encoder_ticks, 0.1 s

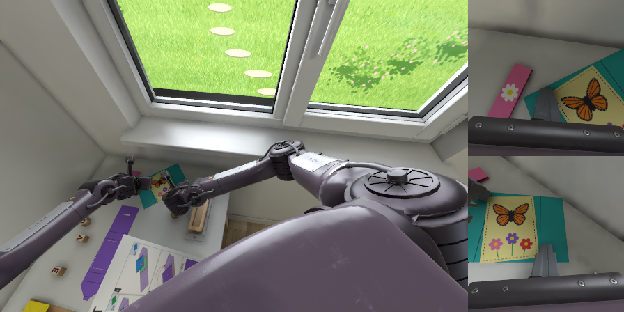R joints 47 20 -93 83 -8 -67 -91, 535 -12 777, 68 -8 -73, 8 -98 18, 0. L joints 57 29 -90 69 -26 -30 -102, 641 111 777, 57 -13 -81, -46 -87 -18, 0. Torso joints 772. Base. Camera 118 -36 1474, 51 -30 -81, -50 -86 0
2581,2271,990,2992,1960,1281,1016,0,2702,2375,1026,2835,1754,1711,887,0,772,0,0,2048

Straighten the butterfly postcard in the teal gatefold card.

2580,2265,992,2983,1958,1286,1015,1,2702,2362,1027,2822,1752,1716,886,0,771,0,0,2048
